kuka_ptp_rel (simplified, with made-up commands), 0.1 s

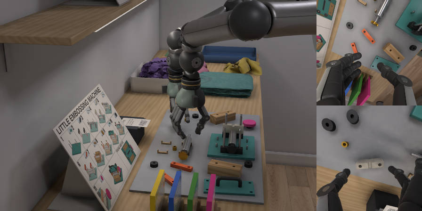R joints 79 15 -106 56 -69 1 19, 625 -142 71, 0 0 -100, -41 91 0, 93, tips 0 -56 145, 23 102 129, 0 54 147, -23 102 130. L joints 96 44 -111 103 -73 0 173, 514 248 178, 1 1 -100, -91 -42 -1, 38, tips 0 28 145, 23 -27 147, 0 -27 147, -23 -27 147. Torso joints 880. Base. Camera 337 1568 765, 19 -92 -35, -98 -21 -1

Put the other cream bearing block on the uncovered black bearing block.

R: PTP_REL {A1 -0.27, A2 -0.03, A3 -0.08, A4 0.07, A5 0.26, A6 -0.17, A7 0.12}
R: GRIP(93.6)
L: GRIP(38.0)
